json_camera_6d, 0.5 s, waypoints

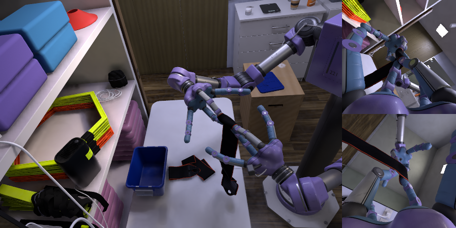R 181 16 828, 55 62 -56, -28 -49 -82, 14, tips 0 -17 179, 146 0 157, 0 16 179, -145 0 158. L 220 53 775, -56 -64 53, -25 -48 -84, 0, tips 0 10 182, 115 0 177, -1 -8 183, -116 0 177. Camera 1140, -15 -71 -69
{"right": {"position": [0.181, 0.016, 0.828], "rotation": [0.788, -0.608, 0.097, -0.280, -0.495, -0.823], "gripper": 0.014, "thumb": [0.000, -0.017, 0.179], "index": [0.146, 0.000, 0.157], "middle": [0.000, 0.016, 0.179], "ring": [-0.145, 0.000, 0.158]}, "left": {"position": [0.220, 0.053, 0.775], "rotation": [-0.792, 0.602, -0.103, -0.253, -0.478, -0.841], "gripper": 0.000, "thumb": [0.000, 0.010, 0.182], "index": [0.115, 0.000, 0.177], "middle": [-0.001, -0.008, 0.183], "ring": [-0.116, 0.000, 0.177]}}

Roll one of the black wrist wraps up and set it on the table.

{"right": {"position": [0.181, 0.016, 0.828], "rotation": [0.788, -0.608, 0.097, -0.280, -0.494, -0.823], "gripper": 0.014, "thumb": [0.000, -0.018, 0.179], "index": [0.146, 0.000, 0.157], "middle": [0.000, 0.017, 0.179], "ring": [-0.147, 0.000, 0.158]}, "left": {"position": [0.220, 0.053, 0.775], "rotation": [-0.792, 0.602, -0.103, -0.254, -0.477, -0.841], "gripper": 0.000, "thumb": [0.000, -0.004, 0.174], "index": [0.116, 0.000, 0.176], "middle": [0.000, 0.012, 0.172], "ring": [-0.116, 0.000, 0.177]}}
